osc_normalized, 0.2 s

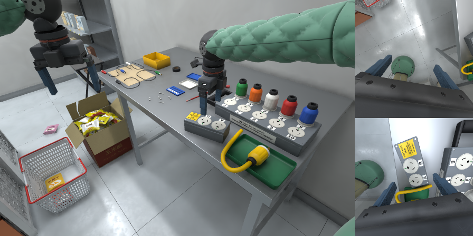R 802 -493 992, -1 0 -100, 75 -66 -1, 96. L 728 -86 1141, 0 0 -100, 0 -100 0, 110. Camera 225 -347 1382, 80 -3 -60, -8 -99 -6

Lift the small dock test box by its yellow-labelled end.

[0.078, 0.061, -0.170, 0.004, -0.012, 0.099, -0.75, 0.000, 0.001, 0.000, 0.000, 0.000, 0.000, -1.00]
